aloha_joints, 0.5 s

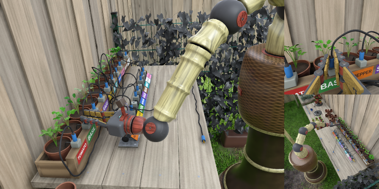R joints -39 61 44 36 -112 68 -38, 836 350 141, 94 -35 -7, -35 -94 2, 12. Torso joints 312. Base. Camera 524 1026 579, 13 -88 -45, -99 -11 -7
[-0.684, 1.061, 0.763, 0.620, -1.953, 1.187, -0.657, 0.09, 0.312, 0.000, 0.000, 0.000]

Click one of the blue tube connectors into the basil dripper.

[-0.685, 1.053, 0.769, 0.624, -1.956, 1.189, -0.650, 0.17, 0.312, 0.000, 0.000, 0.000]
